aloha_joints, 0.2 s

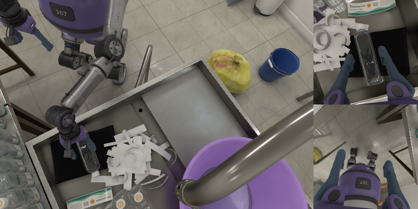R joints 112 1 -89 78 -69 96 -102, 441 58 1047, 0 0 -100, 0 -100 0, 100. L joints 74 12 -46 35 25 -80 52, 757 312 852, 37 29 -88, 62 -79 0, 65. Torso joints 150. Camera 791 532 1684, -35 3 -94, -23 97 11
[1.286, 0.203, -0.800, 0.602, 0.443, -1.397, 0.910, 0.65, 1.959, 0.026, -1.549, 1.357, -1.196, 1.681, -1.786, 1.00, 0.150]

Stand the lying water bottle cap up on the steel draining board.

[1.286, 0.203, -0.800, 0.602, 0.443, -1.397, 0.910, 0.74, 1.959, 0.026, -1.549, 1.357, -1.196, 1.681, -1.786, 1.00, 0.150]
